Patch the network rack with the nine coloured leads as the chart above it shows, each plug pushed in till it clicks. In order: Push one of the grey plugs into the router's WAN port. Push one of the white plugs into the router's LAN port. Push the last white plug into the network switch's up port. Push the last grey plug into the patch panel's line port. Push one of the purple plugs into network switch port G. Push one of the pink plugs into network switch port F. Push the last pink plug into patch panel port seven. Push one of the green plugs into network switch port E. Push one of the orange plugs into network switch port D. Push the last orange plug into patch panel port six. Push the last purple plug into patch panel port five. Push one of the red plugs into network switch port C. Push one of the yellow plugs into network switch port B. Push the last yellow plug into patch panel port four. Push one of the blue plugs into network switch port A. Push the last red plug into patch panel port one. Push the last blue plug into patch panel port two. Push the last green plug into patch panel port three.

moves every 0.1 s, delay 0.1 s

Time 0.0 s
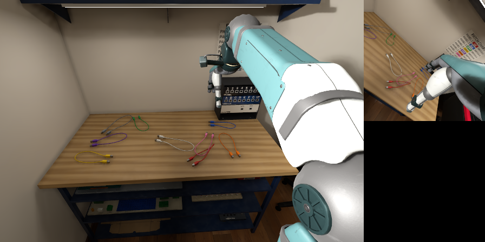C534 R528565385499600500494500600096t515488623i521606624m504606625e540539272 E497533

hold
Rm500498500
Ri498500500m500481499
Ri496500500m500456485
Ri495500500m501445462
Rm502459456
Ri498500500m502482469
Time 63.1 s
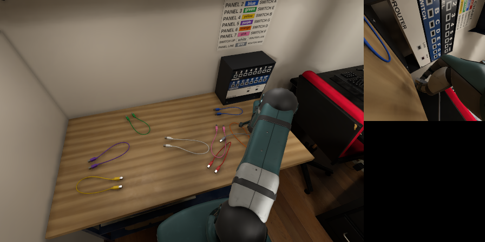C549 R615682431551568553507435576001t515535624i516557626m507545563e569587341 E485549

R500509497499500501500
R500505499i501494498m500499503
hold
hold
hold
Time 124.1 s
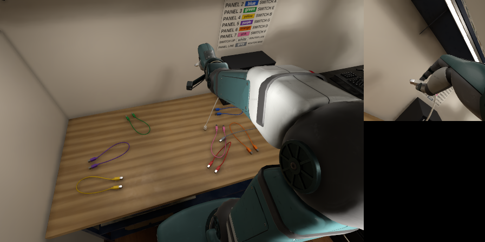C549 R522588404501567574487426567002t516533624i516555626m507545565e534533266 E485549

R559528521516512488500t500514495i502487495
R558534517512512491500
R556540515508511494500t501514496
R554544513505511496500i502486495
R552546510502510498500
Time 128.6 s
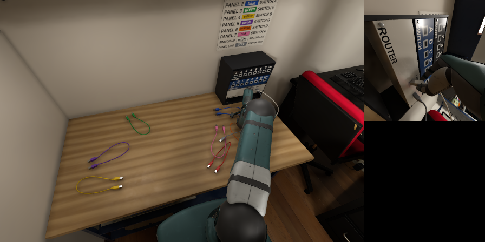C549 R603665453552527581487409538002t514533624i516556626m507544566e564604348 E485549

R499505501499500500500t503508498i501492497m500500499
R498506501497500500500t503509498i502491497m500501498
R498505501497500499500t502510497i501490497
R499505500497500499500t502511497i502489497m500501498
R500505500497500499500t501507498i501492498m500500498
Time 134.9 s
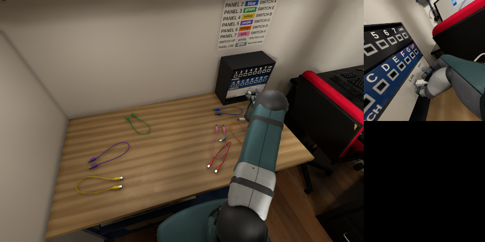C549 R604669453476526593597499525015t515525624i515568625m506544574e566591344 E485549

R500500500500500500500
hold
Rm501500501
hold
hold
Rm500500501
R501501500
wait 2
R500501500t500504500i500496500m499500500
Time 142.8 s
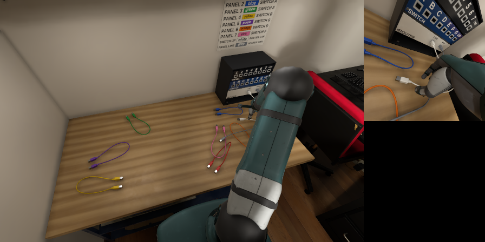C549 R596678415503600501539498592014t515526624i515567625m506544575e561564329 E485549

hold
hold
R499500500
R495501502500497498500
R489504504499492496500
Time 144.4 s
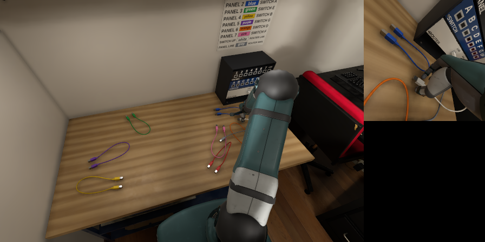C549 R588687418518598498512500599014t515526624i515567625m506544575e558569335 E485549

hold
Rt500505500i500496500
Rt500504500i500496500
Rt500504500i500496500
Rt500504500i501496500
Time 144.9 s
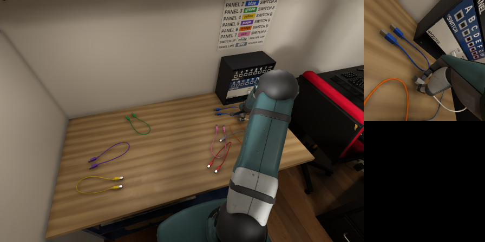C549 R588687418518598498513500599005t515532624i515562625m506544575e558569335 E485549

Rt500505500i501496500
Rt500502499i500498499m500500499
R500500500500501501500t500503499i500497499m500500497
R501500500501505504500t500505498i500494498
R502500499502511507500i501495499m500500497
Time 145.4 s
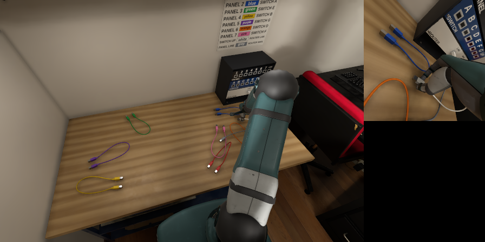C549 R588687418517599498514500599003t515534624i516560625m507544573e558569335 E485549

R502500499503516511500m500500497
R502500499504520514500
R503501499505521514500
R503502499507521514500
R502502498508521513500
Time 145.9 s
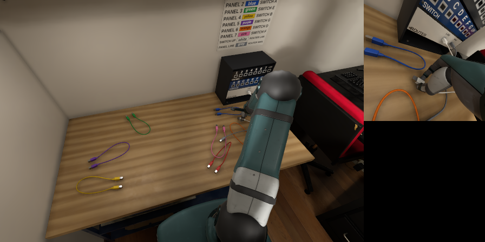C549 R588688418494600504547500589002t515535624i516560626m507544570e560569335 E485549

R502501497509521513500
R502501497511520513500
R502502497512520512500
R502502496514519512500t502505499m500500499
R501503496515518511500
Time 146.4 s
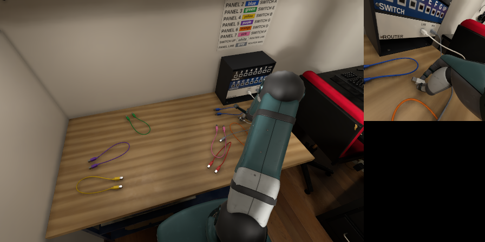C549 R589688418476592530577500564002t514535624i516560626m507544570e561569334 E485549

R500503496517516511500
R500504497519515510500
R500504497520514510500
R500505497521512510500
R500505497522510508500
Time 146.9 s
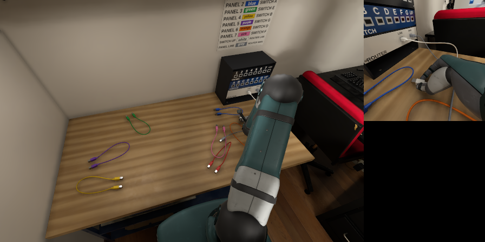C549 R589688417473570566592500539002t516535624i516560626m507544569e563573336 E485549

R500504497521508507500
R500504497518506506500
R499503498514504504500
R499502499508502502500
R500501500
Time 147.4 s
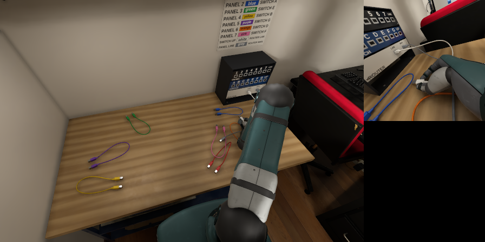C549 R588689416475542587596500527002t516535624i516560626m507544569e565584341 E485549

hold
hold
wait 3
R501500500
hold
hold
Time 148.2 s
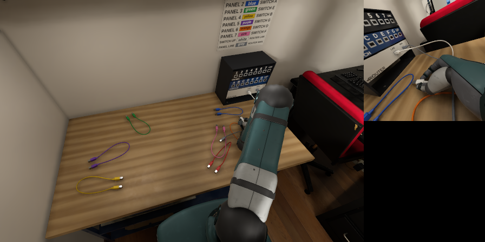C549 R589689417475541588596500527002t516535624i516560626m507544569e565585341 E485549

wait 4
Rt501510497i501489496
R501498500t502519494i503481493m500500499
R503488496499501500500t503526490i505474489m500500497
R507475492498502500500t503526489
R513460489497503501500m500500497
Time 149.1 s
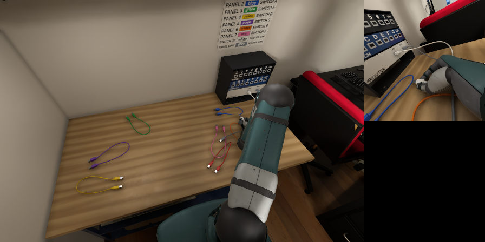C549 R589687416476541588596500526001t516536624i516559625m507544568e565583340 E485549

R519449490496504501500m500500497
R526446497494504501500i505475488
R532450506493504502500
R537457516493504502500
R541462524493504502500
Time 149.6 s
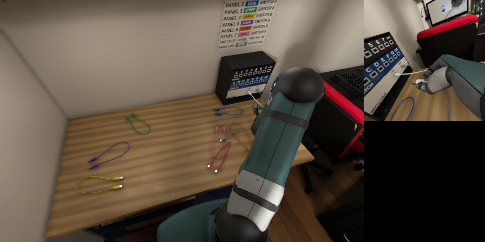C549 R602662414481548585598504520000t516536624i516559625m507544564e564560325 E485549

R543468530494503502500
R542475535496502501500
R537488542500501499500
R529500548505500496500
R517511548508498495500
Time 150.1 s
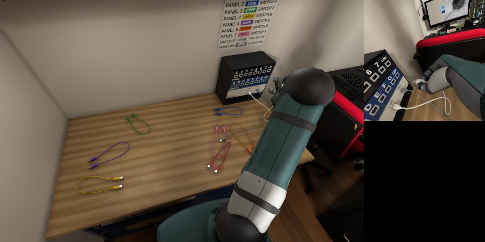C549 R623647432483555582599508515000t516536624i516558625m507544564e567562325 E485549

R508516544508498495500
R502514535507498496500
R498510525505498497500
R498506512
hold
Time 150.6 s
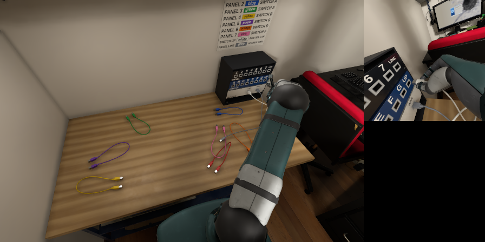C549 R627652453483546587598499519000t516536624i516558625m507544564e571582337 E485549

hold
hold
R500500501t502523491i505477490m500501499
R500499502498499499500t501520492i504479491
R499498504495498497500t501518493i504481492
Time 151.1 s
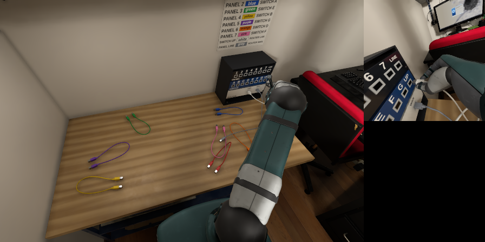C549 R627653454483546587598499520001t516536624i516558625m507545563e572583337 E485549

R499497505493497497500t501517494i503483493
R499498504493497498500t501516495i501484494
R500499504t501515495
R500501503i502486495
R500502503t502515495
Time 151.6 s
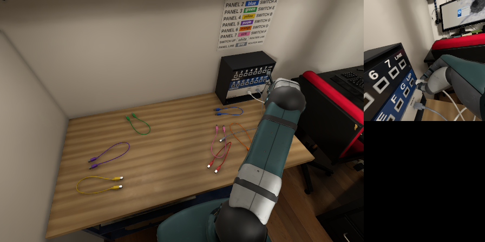C549 R627652457482555582597497523002t515535625i516558625m507545563e571584338 E485549

R500501503
R500501503t501514495
R501501503i502487495
R500501503
R499500504t502514496
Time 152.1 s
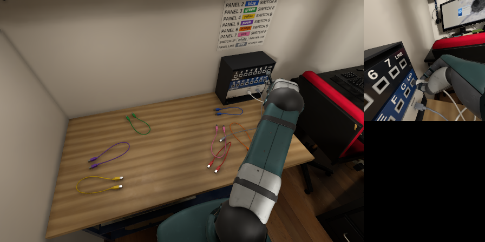C549 R627653458482555582597497524002t514535624i516558625m507545563e572585339 E485549

R498499504500499499500
R497499504
R497499504
R496499504
R497499504t504514496
